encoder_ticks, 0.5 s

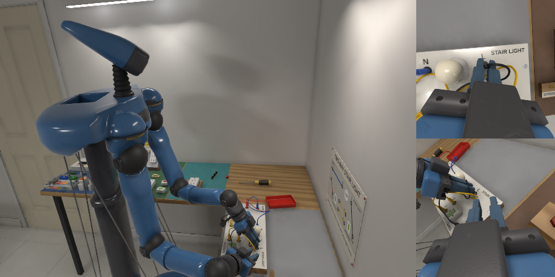R joints 40 0 108 65 -96 -62, 483 -296 124, 61 66 -44, 67 -73 -16, 19. L joints -44 20 88 -8 -77 16, 524 -166 64, 46 -25 -85, -47 -88 0, 10. Torso joints 676. Base. Camera 332 -1032 888, 2 93 -36, 100 -4 -6
2507,2050,3280,2783,957,1343,19,1550,2274,3050,1953,1168,2226,10,676,0,0,2048

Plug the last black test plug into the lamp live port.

2506,2052,3277,2783,958,1343,19,1552,2274,3016,1956,1182,2227,0,675,0,0,2048
